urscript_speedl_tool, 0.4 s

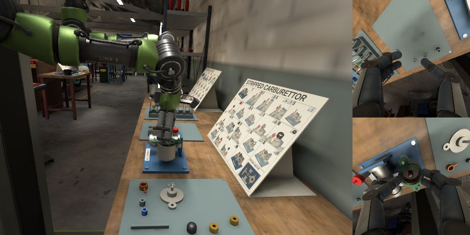R -14 233 584, -4 100 -1, -21 -2 -98, 38, tips 0 -28 145, 12 28 146, -12 28 147. L -50 186 878, 14 97 19, -56 24 -79, 40, tips 0 29 146, 12 -28 146, -12 -28 146. Base. Camera 331, 2 28 96, 100 -6 0

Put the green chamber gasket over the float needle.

speedl(in_tool([0.000, 0.000, 0.000, 0.00, 0.00, 0.00]), a=5) # right
rq_move(164) # right
set_thumb([0.000, -0.015, 0.000]) # right
set_index([0.000, 0.012, 0.000]) # right
set_middle([0.000, 0.012, 0.000]) # right
speedl(in_tool([0.000, 0.000, 0.000, 0.00, 0.00, 0.00]), a=5) # left
rq_move(174) # left
set_thumb([0.000, 0.000, 0.000]) # left
set_index([0.000, 0.000, 0.000]) # left
set_middle([0.000, 0.000, 0.000]) # left
set_base([0.000, 0.000, 0.000])
